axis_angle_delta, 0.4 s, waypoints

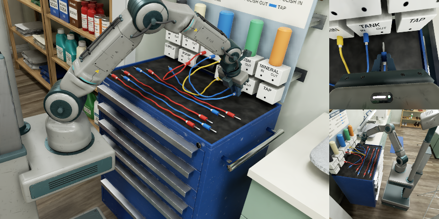R 697 -162 52, 50 6 -86, 11 -99 -1, 14. Base. Camera -207 -839 588, 54 67 -51, 81 -58 8

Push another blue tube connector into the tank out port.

position: 0.5 0.1 -0.1; rotation: -0.30 -0.61 0.73 0.2; gripper: 0.0
base: 0.0 0.0 0.0
